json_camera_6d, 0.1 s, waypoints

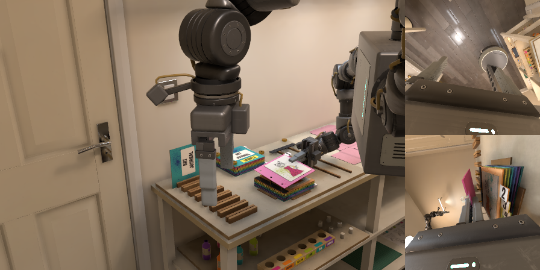R 342 100 1517, -81 34 -49, 7 87 49, 4. L 25 64 604, 4 93 35, 25 -35 90, 110. Base. Camera 1521, -4 -93 -35
{"right": {"position": [0.342, 0.100, 1.517], "rotation": [-0.588, -0.356, 0.726, 0.073, 0.871, 0.486], "gripper": 0.004}, "left": {"position": [0.025, 0.064, 0.604], "rotation": [-0.966, -0.052, 0.253, 0.255, -0.352, 0.901], "gripper": 0.110}, "base": [0.000, 0.000, 0.000]}

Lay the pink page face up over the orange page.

{"right": {"position": [0.342, 0.103, 1.517], "rotation": [-0.588, -0.356, 0.727, 0.078, 0.869, 0.488], "gripper": 0.000}, "left": {"position": [0.025, 0.065, 0.604], "rotation": [-0.966, -0.052, 0.253, 0.255, -0.352, 0.901], "gripper": 0.110}, "base": [-0.001, 0.000, 0.001]}
